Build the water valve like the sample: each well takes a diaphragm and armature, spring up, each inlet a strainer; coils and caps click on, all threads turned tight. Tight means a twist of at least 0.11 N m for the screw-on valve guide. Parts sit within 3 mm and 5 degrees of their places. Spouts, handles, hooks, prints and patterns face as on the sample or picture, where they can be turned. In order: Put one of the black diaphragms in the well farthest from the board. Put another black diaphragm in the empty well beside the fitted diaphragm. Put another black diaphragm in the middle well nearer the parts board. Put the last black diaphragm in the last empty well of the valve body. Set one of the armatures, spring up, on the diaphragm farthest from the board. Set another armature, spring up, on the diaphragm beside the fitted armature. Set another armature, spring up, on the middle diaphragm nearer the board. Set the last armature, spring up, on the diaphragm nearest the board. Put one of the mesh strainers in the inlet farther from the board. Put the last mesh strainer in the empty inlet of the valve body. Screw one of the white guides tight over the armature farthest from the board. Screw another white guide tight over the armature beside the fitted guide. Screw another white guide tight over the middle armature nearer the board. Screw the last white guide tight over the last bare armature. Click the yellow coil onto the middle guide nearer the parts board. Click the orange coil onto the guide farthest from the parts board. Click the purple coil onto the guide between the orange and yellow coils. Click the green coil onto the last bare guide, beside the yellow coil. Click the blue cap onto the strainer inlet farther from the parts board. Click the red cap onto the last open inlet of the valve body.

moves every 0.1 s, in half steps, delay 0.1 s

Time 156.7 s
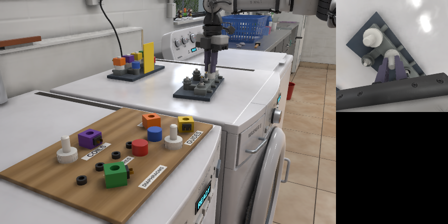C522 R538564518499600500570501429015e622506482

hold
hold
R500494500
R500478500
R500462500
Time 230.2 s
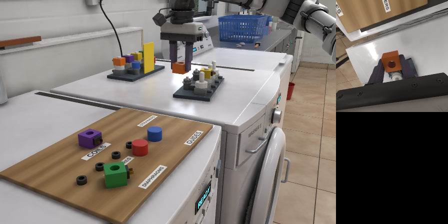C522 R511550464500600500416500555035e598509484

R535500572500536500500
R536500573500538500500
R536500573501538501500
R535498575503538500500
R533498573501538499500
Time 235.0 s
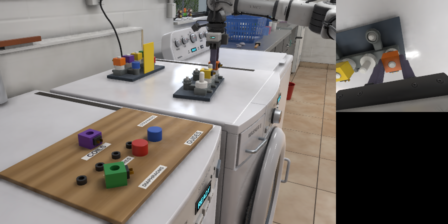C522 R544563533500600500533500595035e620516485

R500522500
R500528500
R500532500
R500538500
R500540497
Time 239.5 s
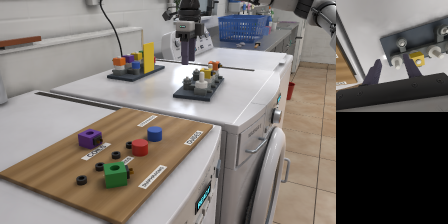C522 R516550487500600500539500592052e606505483

R438500402500504500500
R438500402
R439500401497504500500
R439500401
R439500403500504500500
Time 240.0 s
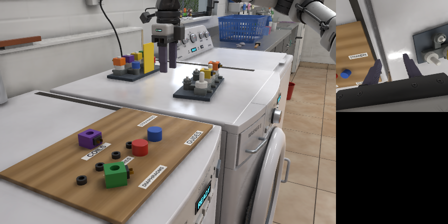C522 R500550461500600500542500591052e590502480

R439500403501504501500
R438498402500504500500
R438500402500504500500
R438500402
R438500402500504503500
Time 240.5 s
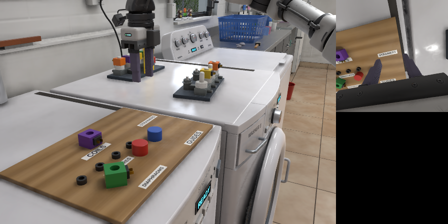C522 R484550436501600500545499589052e569499472

R438500402
R439504403500504500500
R439508403500504500500
R441516405
R443524411500502503500
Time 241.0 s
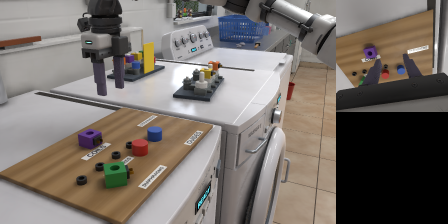C522 R468551410501600500548500588052e548499457

R455538429500504500500
R470548451500504500500
R485544476
R495534491500502503500
R499518499
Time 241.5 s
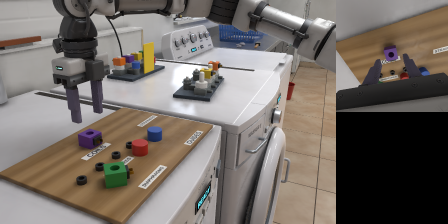C522 R459561397501600500550500587052e536505445

hold
hold
R500502500
R501514499
R503528497
R503542497
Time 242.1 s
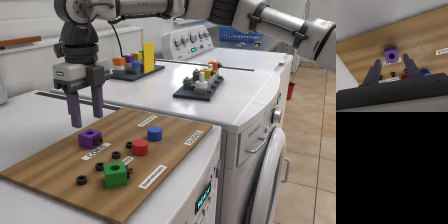C522 R459564396500600500550500586052e536506446

R503548497
R500542497
R500530500500500500471
R500516500
R500506500
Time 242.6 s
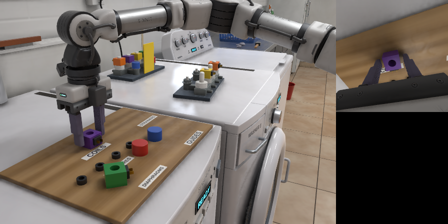C522 R460574396500600500550500586052e535510447

hold
hold
hold
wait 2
R500484500
R501466501500498500500
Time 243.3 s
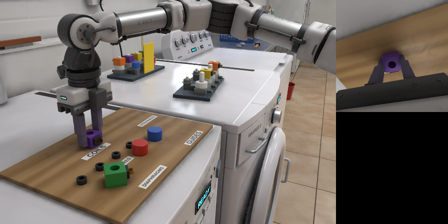C522 R460574396500600500550500586035e535511447

R505442509500496500500
R511428517
R519424532500498500500
R528432545499496499500
R539444562
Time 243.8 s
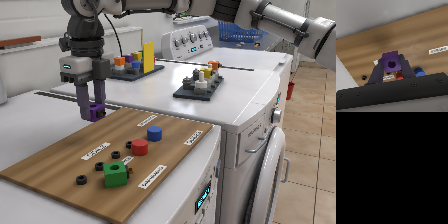C522 R463559400499600500548500588035e538504448

R549456575501496499500e555482553
R555470585501496499500
R561482591
R564492597499496499500
R564496597
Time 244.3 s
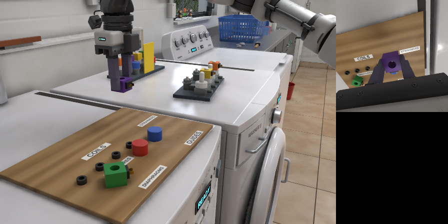C522 R476550421500600500545500589035e554499462

R564500597500496500500
R564500597
R562500598500496500500
R562500598499496499500
R564500597
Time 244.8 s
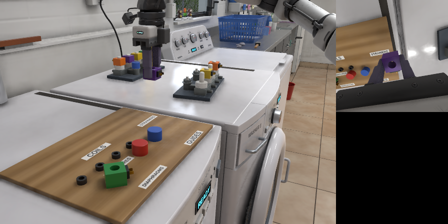C522 R493550447499600500542500591035e576499475

R564500597501496499500
R564500597501496499500
R564500597500496500500
R564500597
R564500597500496500500
